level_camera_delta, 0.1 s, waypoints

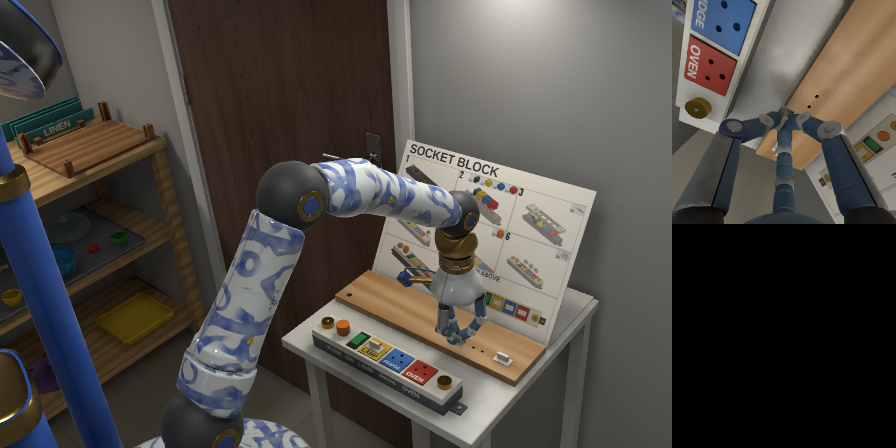R 135 868 1007, 0 100 -1, 67 1 74, 3, tips 0 -12 147, 7 5 145, -7 5 145. Base. Camera 934, -5 52 85, 100 10 0

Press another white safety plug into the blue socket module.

R445490486501499500497t500510495i495492496m503493497 B500501500
